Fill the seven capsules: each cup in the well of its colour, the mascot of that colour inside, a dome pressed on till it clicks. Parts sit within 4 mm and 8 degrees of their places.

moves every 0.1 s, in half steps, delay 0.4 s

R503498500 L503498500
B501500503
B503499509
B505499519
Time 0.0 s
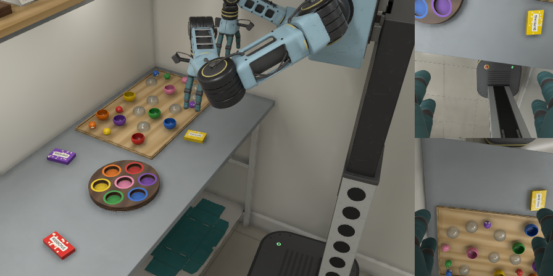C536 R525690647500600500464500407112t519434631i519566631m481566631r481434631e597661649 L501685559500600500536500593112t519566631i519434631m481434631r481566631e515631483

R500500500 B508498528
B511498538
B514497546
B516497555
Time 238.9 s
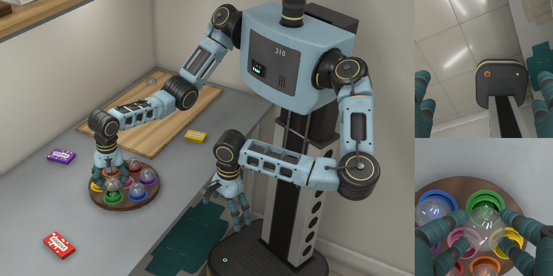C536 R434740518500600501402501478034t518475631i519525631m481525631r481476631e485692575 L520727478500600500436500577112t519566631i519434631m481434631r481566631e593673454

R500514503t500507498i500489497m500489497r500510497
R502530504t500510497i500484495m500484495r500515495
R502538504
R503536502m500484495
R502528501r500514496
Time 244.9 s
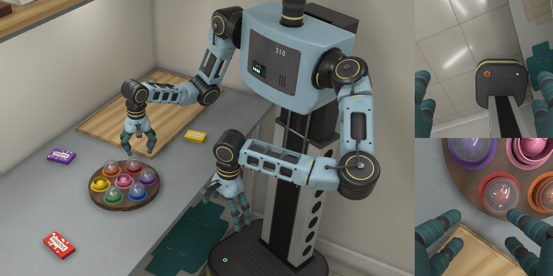C536 R451741568500600499402499478049t518468631i519532631m481533631r481468631e508711618 L520727478500600500436500577112t519566631i519434631m481434631r481566631e593673454

R551516642
R551508642
R552502640
R552500640
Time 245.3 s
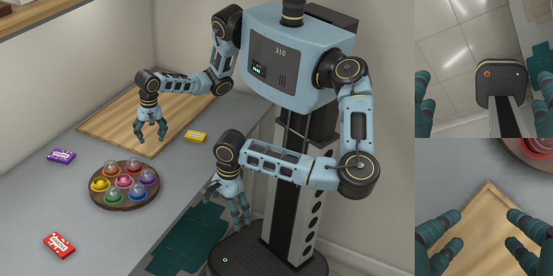C536 R459745590500600499402500478049t518468631i519532631m481533631r481468631e522708633 L520727478500600500436500577112t519566631i519434631m481434631r481566631e593673454

R552500640
R551500642
R551500642
R551498642
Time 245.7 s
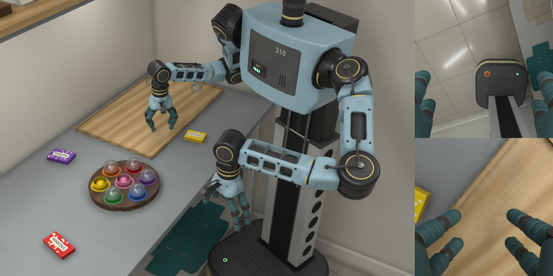C536 R466746611500600499402500478049t518468631i519532631m481533631r481468631e537701644 L520727478500600500436500577112t519566631i519434631m481434631r481566631e593673454

R551498642e564458504
R551498642e555474488
R552498640e543494474
R553500639e531498478
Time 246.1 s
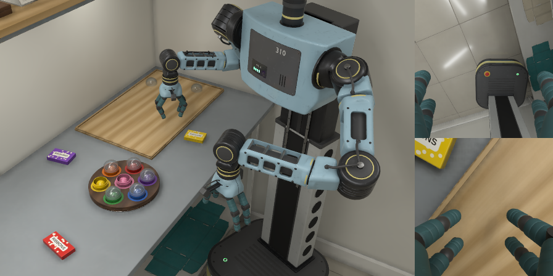C536 R474746633500600499402500478049t518468631i519532631m481533631r481468631e550693649 L520727478500600500436500577112t519566631i519434631m481434631r481566631e593673454

R553500639e518506478
R553502639e509500494
R552502638e501494506
R549502628e493500507
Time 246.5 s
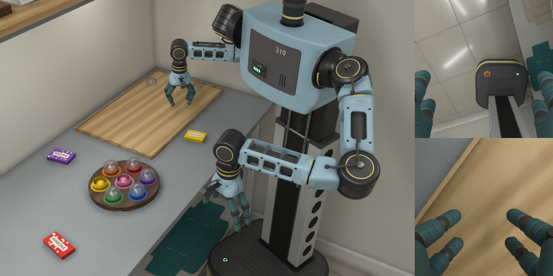C536 R481746655500600499402500478049t518468631i519532631m481533631r481468631e558690647 L520727478500600500436500577112t519566631i519434631m481434631r481566631e593673454

R543500615e486500510
R534500590e487500511
R525500565
R515502538
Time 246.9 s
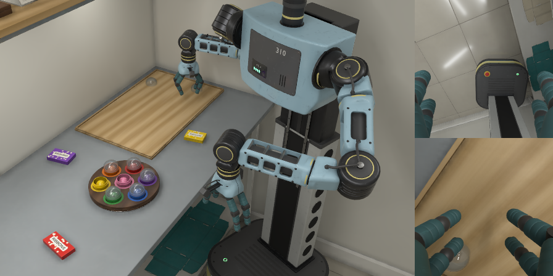C536 R488746674500600499402500478049t518468631i519532631m481533631r481468631e559689646 L520727478500600500436500577112t519566631i519434631m481434631r481566631e593673454

R508500520
hold
hold
hold
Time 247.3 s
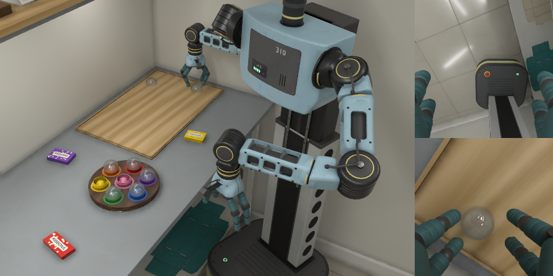C536 R494746691500600499402500478049t518468631i519532631m481533631r481468631e557689648 L520727478500600500436500577112t519566631i519434631m481434631r481566631e593673454

R501500498
hold
hold
R501500498
R501500498
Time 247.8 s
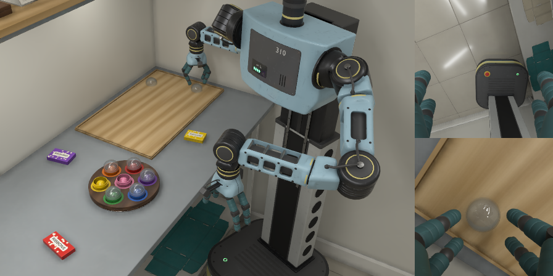C536 R494746693500600500402500478049t518468631i519532631m481533631r481468631e557689648 L520727478500600500436500577112t519566631i519434631m481434631r481566631e593673454

hold
R501500498
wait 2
R503514500
R502528501
R502540501
R502542501
R502536501
R503528500
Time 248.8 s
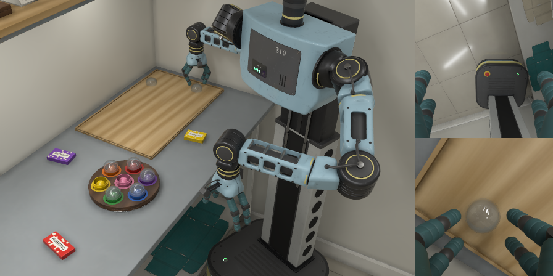C536 R494747692500600500402500478049t518468631i519532631m481533631r481468631e557689648 L520727478500600500436500577112t519566631i519434631m481434631r481566631e593673454

hold
hold
hold
hold
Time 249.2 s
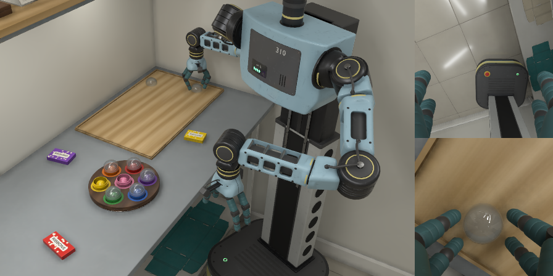C536 R495753693500600500402500478049t518468631i519532631m481533631r481468631e555691647 L520727478500600500436500577112t519566631i519434631m481434631r481566631e593673454

hold
hold
R502500501
R500498503
hold
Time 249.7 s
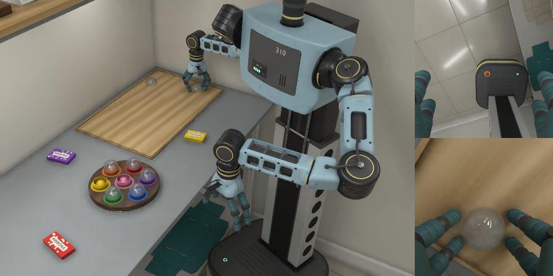C536 R495755692500600500402500478049t518468631i519532631m481533631r481468631e555691647 L520727478500600500436500577112t519566631i519434631m481434631r481566631e593673454

hold
hold
R503500500
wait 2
Rt500511500i500489500m500489500r500511500
Rt500503500i500495500m500495500r500505500
Rt500504500
Rt500501500m500499500r500501500
Rt500505499i500495499m500494499r500505499
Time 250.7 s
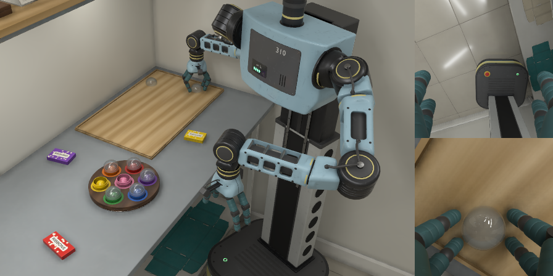C536 R495755693500600500402500478046t518469631i519531631m481532631r481469631e555691647 L520727478500600500436500577112t519566631i519434631m481434631r481566631e593673454

Rt500508498i500489498m500488497r500511498
R500492500t500508498
R500478500
R500464500
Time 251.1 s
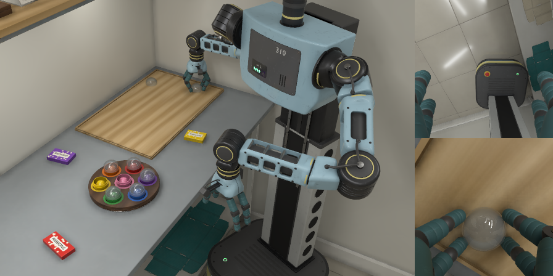C536 R495755693500600500402500478037t518474631i519527631m481527631r481473631e555691647 L520727478500600500436500577112t519566631i519434631m481434631r481566631e593673454

R503452500
R499452494
R493462483
R482476460
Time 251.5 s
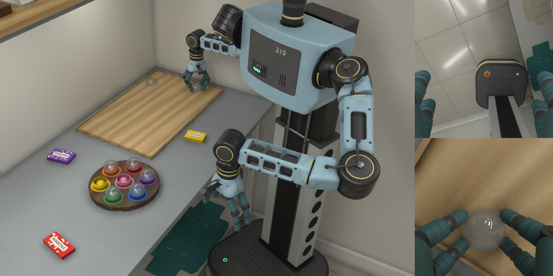C536 R495752693500600500402500478033t518476631i519525631m481525631r481476631e556690648 L520727478500600500436500577112t519566631i519434631m481434631r481566631e593673454

R471488435
R459494409
R449498390
R443500373e485534470
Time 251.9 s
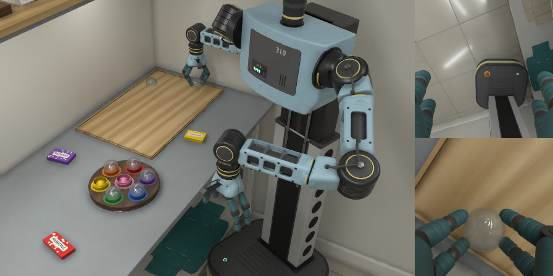C536 R494746690500600500402500478032t518476631i519525631m481525631r481476631e557689648 L520727478500600500436500577112t519566631i519434631m481434631r481566631e593673454

R438500367
R437498364
R437498364
R437498364
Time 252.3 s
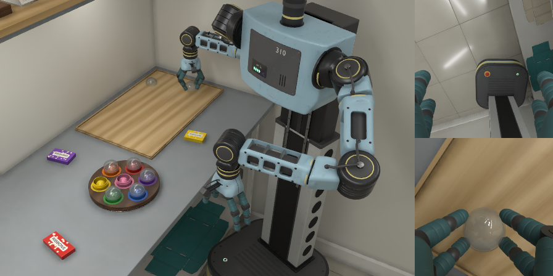C536 R486746675500600500402500478032t518476631i519525631m481525631r481476631e556692644 L520727478500600500436500577112t519566631i519434631m481434631r481566631e593673454

R437498364
R437498364
R437498364
R437498364
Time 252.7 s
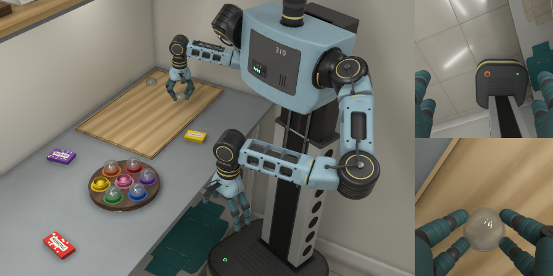C536 R478746656500600501402501478032t518476631i519525631m481525631r481476631e553697641 L520727478500600500436500577112t519566631i519434631m481434631r481566631e593673454

R437498364
R437498364
R437498364
R439498365
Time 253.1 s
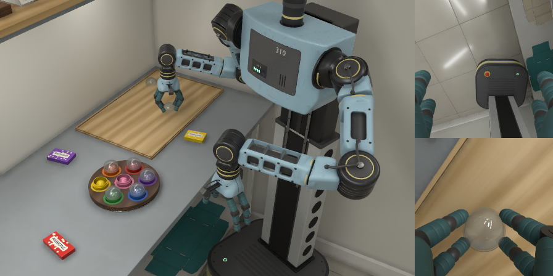C536 R468746635500600501402501478032t518476631i519525631m481525631r481476631e544703638 L520727478500600500436500577112t519566631i519434631m481434631r481566631e593673454

R439498365
R439492365
R437484364e408514419
R436474366
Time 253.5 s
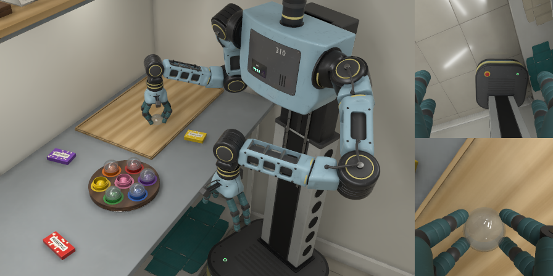C536 R457746611501600501402501478032t518476631i519525631m481525631r481476631e528710630 L520727478500600500436500577112t519566631i519434631m481434631r481566631e593673454

R437468364
R437470364
R439476365
R439484365
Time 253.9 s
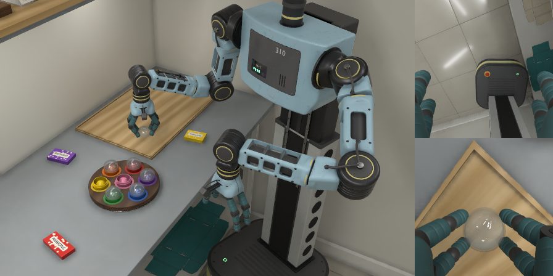C536 R448745592501600501402501478032t518476631i519525631m481525631r481476631e517712622 L520727478500600500436500577112t519566631i519434631m481434631r481566631e593673454

R439490365
R437494364
R437496364
R441498369
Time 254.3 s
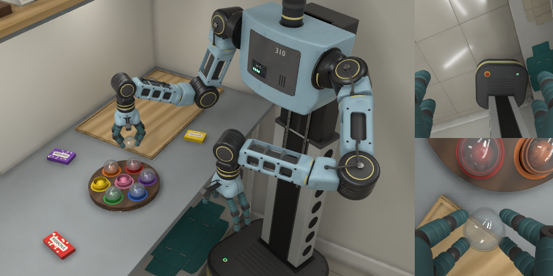C536 R437741569501600501402501478032t518476631i519525631m481525631r481476631e500710604 L520727478500600500436500577112t519566631i519434631m481434631r481566631e593673454

R446498380
R456498400
R467498422
R480498449
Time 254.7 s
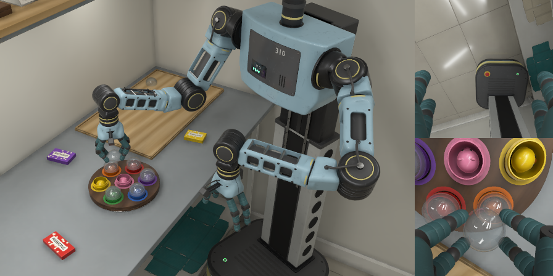C536 R428740550501600501402501478032t518476631i519525631m481525631r481476631e491704593 L520727478500600500436500577112t519566631i519434631m481434631r481566631e593673454

R490500473
hold
hold
hold
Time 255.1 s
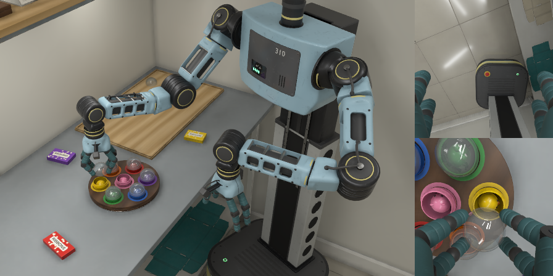C536 R421740534501600501402501478032t518476631i519525631m481525631r481476631e483694580 L520727478500600500436500577112t519566631i519434631m481434631r481566631e593673454

hold
hold
hold
hold
hold
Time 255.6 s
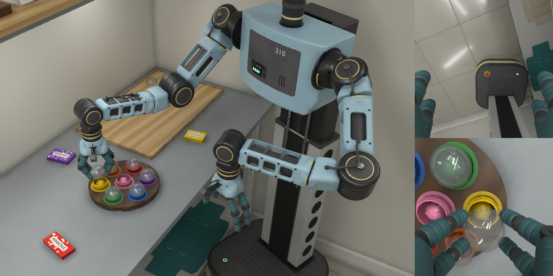C536 R420740532500600500402500478032t518476631i519525631m481525631r481476631e482691578 L520727478500600500436500577112t519566631i519434631m481434631r481566631e593673454

hold
R504514501500502500500t500509497i501485495m501485496r501514495
R507530500t500514496i501479492m501479493r501521492
R508538499i501478492m501478493
R506536499
R504528501
R502520501
R502520501
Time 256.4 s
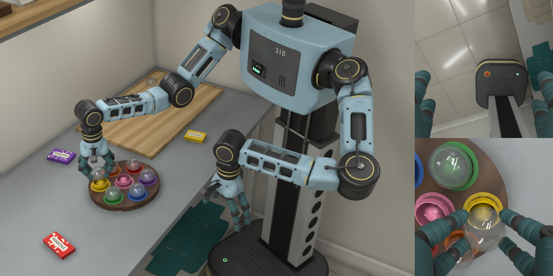C536 R421743532500600500402500479031t519477630i519524630m481524631r481477630e482692578 L520727478500600500436500577112t519566631i519434631m481434631r481566631e593673454

R502522501
R502524501
R503524502
R503526502
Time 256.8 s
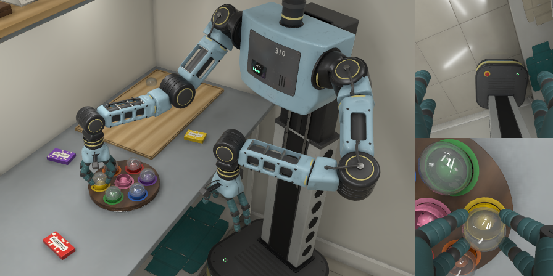C536 R421747532500600500402500479031t519476631i519524630m481524631r481476630e482692578 L520727478500600500436500577112t519566631i519434631m481434631r481566631e593673454

R500524503
R502512501
R503500502
R503490502
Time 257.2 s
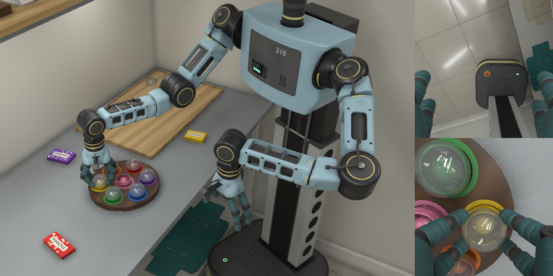C536 R421749531500600500402500479032t519476631i519524630m481525631r481476630e482692578 L521727478500600500436500577112t519566631i519434631m481434631r481566631e593673454

R503482502
R503482502
hold
hold
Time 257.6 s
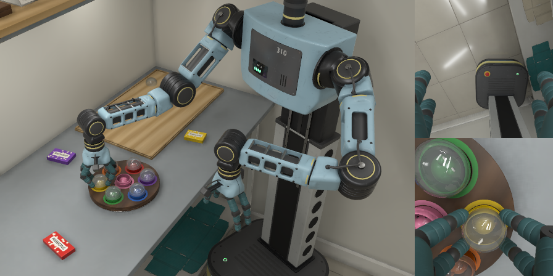C536 R421749532500600500402500479031t519476630i519524630m481525631r481476630e482691577 L521727478500600500436500577112t519566631i519434631m481434631r481566631e593673454

hold
hold
hold
hold
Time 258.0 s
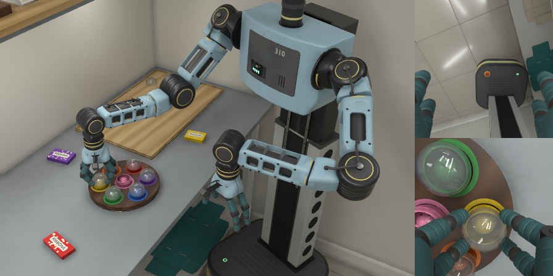C536 R421747531500600500402500479032t519476631i519524630m481525631r481476630e483692578 L520727478500600500436500577112t519566631i519434631m481434631r481566631e593673454

hold
R502506501
R502512501
R502512501
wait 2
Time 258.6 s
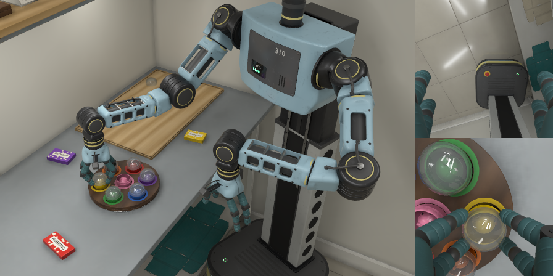C536 R421747532500600500402500479032t519476631i519524630m481525631r481476630e483692578 L520727478500600500436500577112t519566631i519434631m481434631r481566631e593673454

hold
hold
Rt500507498i500489497m500489497r500511497
Rt500499500i500499500m500499500r500499500
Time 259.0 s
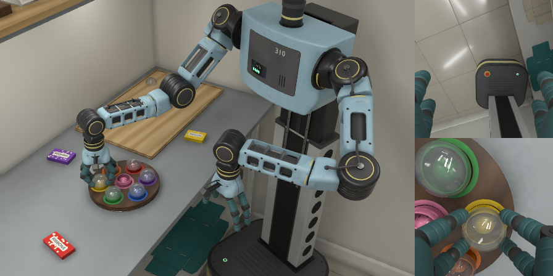C536 R421749532500600500402500479032t519476631i519524630m481525631r481476630e482692578 L520727478500600500436500577112t519566631i519434631m481434631r481566631e593673454

Rt500498500i500502500m500502500r500498500
Rt500496500i500504500m500504500r500496500
Rt500493500i500506500m500507500r500493500
Rt499492500i500507500m500507500r500492501
Rt499495500i500504500m500504500r500495501
Rr500498501
R500492503
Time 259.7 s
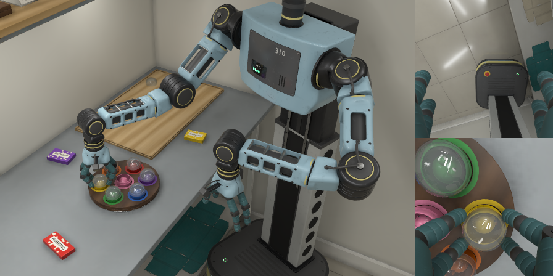C536 R421749532500600500402500479038t519473631i519528631m481528631r481473630e482692578 L520727478500600500436500577112t519566631i519434631m481434631r481566631e593673454

R500480503
R500468503
R502456501
R503456510
R505464521
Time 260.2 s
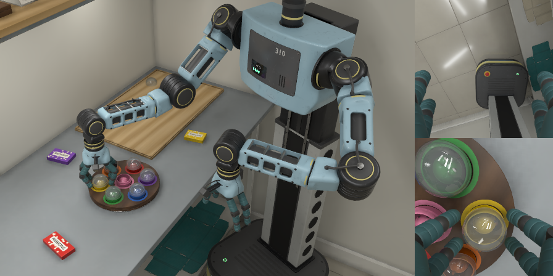C536 R421748532500600500402500479049t518467631i519532631m481533631r481467631e482692578 L520727478500600500436500577112t519566631i519434631m481434631r481566631e593673454

R509478546500498500500
R512488573
R515494599
R518498623
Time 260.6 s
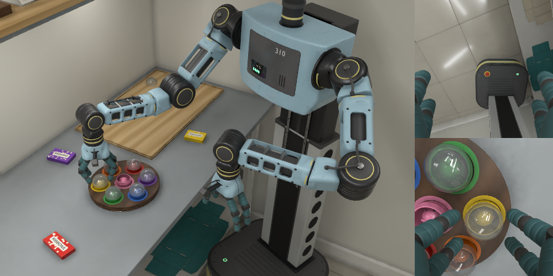C536 R421742532500600500402500479049t518467631i519532631m481533631r481467631e483693579 L520727478500600500436500577112t519566631i519434631m481434631r481566631e593673454

R522500638
R523500647
R523504650
R522510648
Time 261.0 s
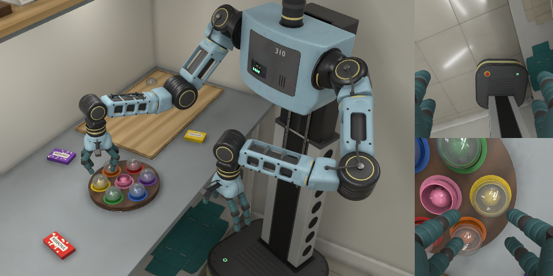C536 R423740543500600499402500478049t518467631i519532631m481533631r481467631e486699587 L520727478500600500436500577112t519566631i519434631m481434631r481566631e593673454

R522518648503498500500
R522524648
R523526650
R523524650
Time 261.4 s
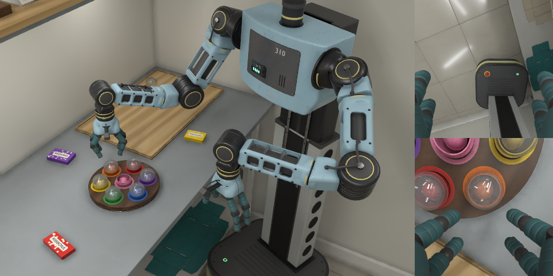C536 R426741565500600499402499478049t518467631i519532631m481533631r481467631e492706602 L520727478500600500436500577112t519566631i519434631m481434631r481566631e593673454

R523516650
R522508648501498498500
R523502647
R523500647
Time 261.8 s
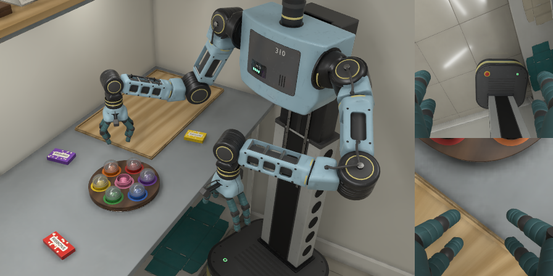C536 R429744588500600500403500477049t518467631i519532631m481533631r481467631e499709616 L520727478500600500436500577112t519566631i519434631m481434631r481566631e593673454

R523500647
R523498647
R523498647
R523498647
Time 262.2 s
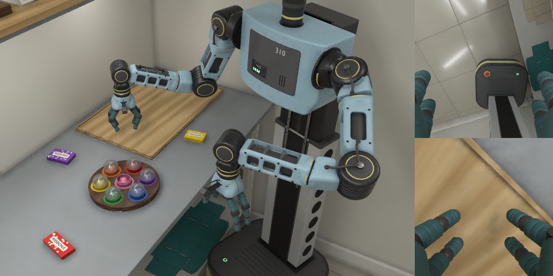C536 R432746611500600499403500476049t518467631i519532631m481533631r481467631e505708628 L520727478500600500436500577112t519566631i519434631m481434631r481566631e593673454

R523498647502498501500
R523498647
R523498647
R523498647
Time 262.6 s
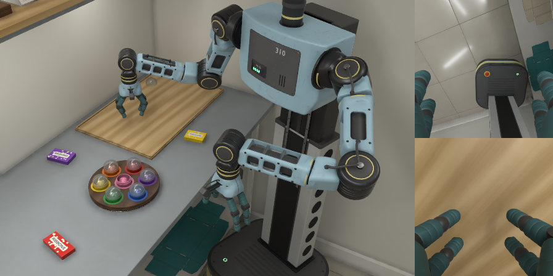C536 R434746631500600499403500476049t518467631i519532631m481533631r481467631e509706635 L520727478500600500436500577112t519566631i519434631m481434631r481566631e593673454

R525498648
R523498647
R523498647
R523498647
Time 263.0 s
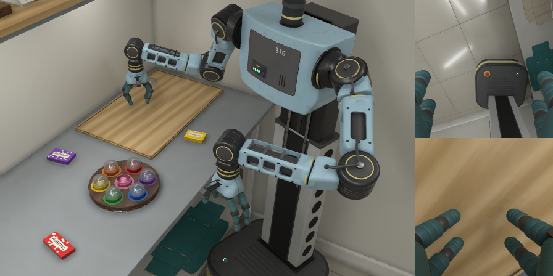C536 R438746656500600499403500475049t518467631i519532631m481533631r481467631e513701645 L520727478500600500436500577112t519566631i519434631m481434631r481566631e593673454

R523500640503498500500
R521498628
R519498607
R515498582
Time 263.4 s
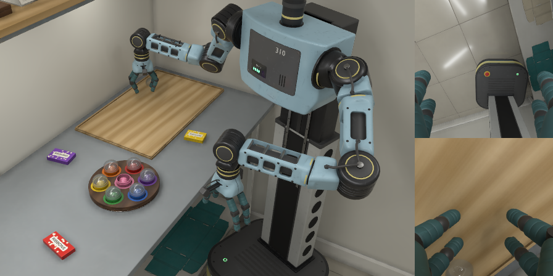C536 R440746677500600499403500475049t518467631i519532631m481533631r481467631e512697650 L520727478500600500436500577112t519566631i519434631m481434631r481566631e593673454

R512498555
R508500530
hold
hold
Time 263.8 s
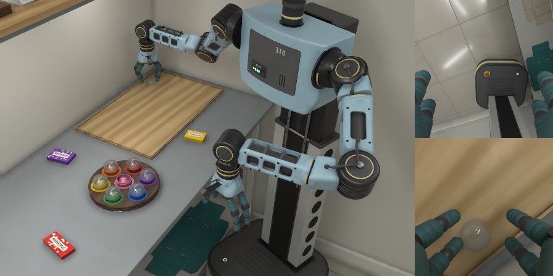C536 R443746697500600499403500474049t518467631i519532631m481533631r481467631e508690657 L520727478500600500436500577112t519566631i519434631m481434631r481566631e593673454

hold
hold
R503498500
hold
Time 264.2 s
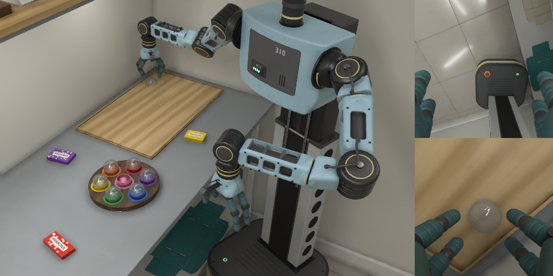C536 R444746704500600500403500474049t518467631i519532631m481533631r481467631e505687659 L520727478500600500436500577112t519566631i519434631m481434631r481566631e593673454

hold
R504496498
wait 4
R500514500
R498528499
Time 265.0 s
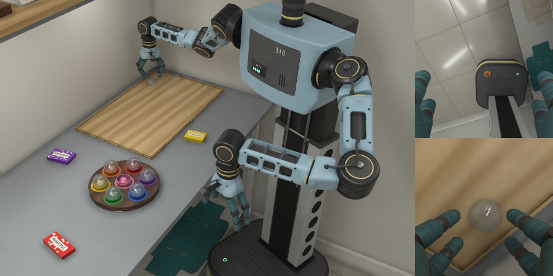C536 R445746704500600500403500474049t518467631i519532631m481533631r481467631e506687658 L520727478500600500436500577112t519566631i519434631m481434631r481566631e593673454

R498540499
R500542500
R502536501
R503528500
hold
